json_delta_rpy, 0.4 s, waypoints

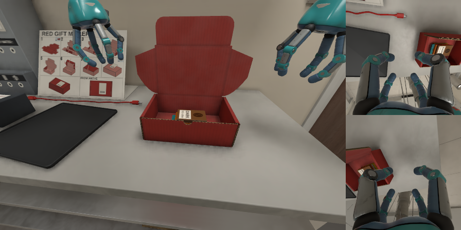R 497 -233 982, 2 14 -99, -91 -40 -8, 62, tips 0 -38 123, 37 0 123, 0 38 123, -37 0 123. L 531 226 994, 0 -17 -99, 74 -67 11, 59, tips 0 40 123, 33 0 122, 0 -33 122, -33 0 122. Base. Head 6 32. Camera 166 9 1054, 85 8 -52, 10 -100 0

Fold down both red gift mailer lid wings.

{"right": {"position": {"x": 85.1, "y": 11.3, "z": 17.1}, "rotation": {"roll": 1.3, "pitch": -1.9, "yaw": 19.1}, "thumb": {"thumb_x": 0.0, "thumb_y": 0.1, "thumb_z": -0.1}, "index": {"index_x": 0.1, "index_y": 0.0, "index_z": -0.1}, "middle": {"middle_x": 0.0, "middle_y": 0.1, "middle_z": -0.1}, "ring": {"ring_x": -0.1, "ring_y": 0.0, "ring_z": -0.1}}, "left": {"position": {"x": 50.4, "y": -9.9, "z": 5.2}, "rotation": {"roll": -0.4, "pitch": -0.1, "yaw": -0.3}, "grip": 0.49, "thumb": {"thumb_x": 0.0, "thumb_y": -2.0, "thumb_z": 1.0}, "index": {"index_x": 5.0, "index_y": 0.0, "index_z": 1.0}, "middle": {"middle_x": 0.0, "middle_y": -5.0, "middle_z": 1.0}, "ring": {"ring_x": -5.0, "ring_y": 0.0, "ring_z": 1.0}}}
